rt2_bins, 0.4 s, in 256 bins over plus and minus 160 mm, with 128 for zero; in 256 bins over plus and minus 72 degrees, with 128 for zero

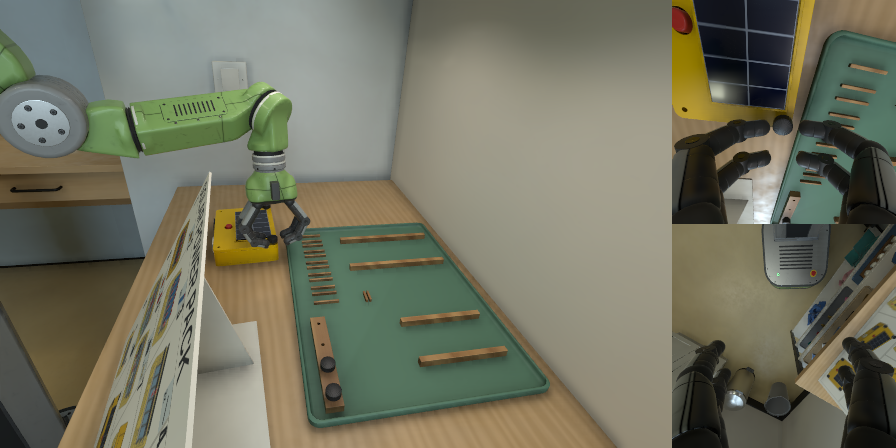R 378 -91 1058, 0 0 -100, 0 100 0, 126, tips 18 -74 147, 18 74 147, -18 74 147, -18 -74 147. L 256 549 848, 14 -7 -99, 46 89 0, 27, tips 19 22 131, 18 -22 130, -18 -21 131, -18 21 131. Base. Camera 743 175 1237, -58 65 -49, 73 68 5

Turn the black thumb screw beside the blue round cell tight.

0 128 128 128 128 128 128 0 128 128 128 128 128 128 128 128 128 128 128 128 128 141 128 128 128 213 200 128 128 128 128 128 128 128 128 128 128 128 128 128 128 128
